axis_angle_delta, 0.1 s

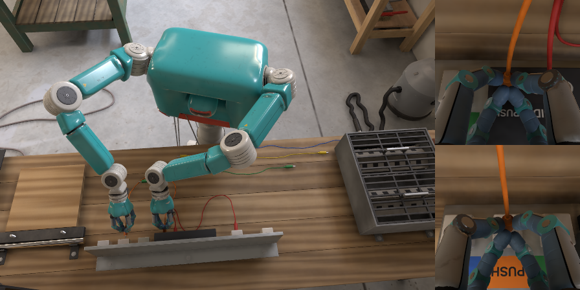R 604 -175 907, 61 19 -77, 32 83 46, 8, tips 0 -12 121, 15 0 122, 0 9 119, -3 0 117. L 562 -40 905, 62 18 -77, -72 51 -46, 4, tips 0 13 121, 14 0 122, 0 -4 117, -6 0 117. Base. Camera 791 195 2015, -47 -9 -88, -22 98 1

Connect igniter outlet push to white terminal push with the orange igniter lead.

right position: 0.7 0.1 0.0; gripper: 0.0; thumb: 0.0 0.6 -0.3; index: -1.5 0.0 -0.8; middle: 0.0 -0.6 -0.3; ring: 0.3 0.0 -0.2
left position: 0.7 0.2 -0.1; rotation: -0.61 -0.17 -0.77 0.1; gripper: 0.0; thumb: 0.0 -1.5 -0.9; index: -2.4 0.0 -1.6; middle: 0.0 1.2 -0.9; ring: 1.3 0.0 -0.9
base: 0.0 0.0 0.0
